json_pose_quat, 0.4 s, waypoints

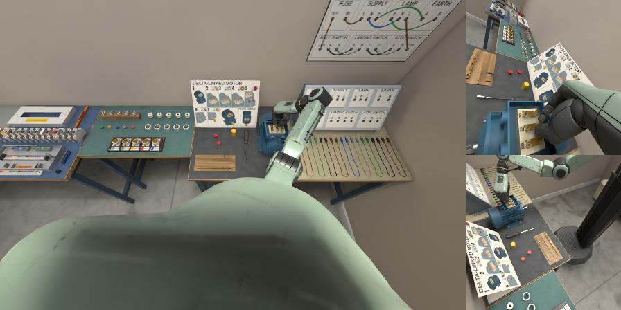R 724 -30 209, 0 0 -100, 35 94 0, 0, tips 19 44 149, 22 68 151, 8 54 75, -13 51 68. Base. Camera 92 20 914, 46 15 -88, 31 -95 0
{"arm": {"position": [0.724, -0.030, 0.209], "rotation": [0.000, -0.176, -0.984, 0.000], "gripper": 0.000, "thumb": [0.019, 0.044, 0.149], "index": [0.022, 0.068, 0.151], "middle": [0.008, 0.054, 0.075], "ring": [-0.013, 0.051, 0.068]}, "base": [0.000, 0.000, 0.000]}

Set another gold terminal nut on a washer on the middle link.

{"arm": {"position": [0.723, -0.031, 0.208], "thumb": [0.021, 0.054, 0.146], "index": [0.024, 0.057, 0.147], "ring": [-0.013, 0.050, 0.068]}}
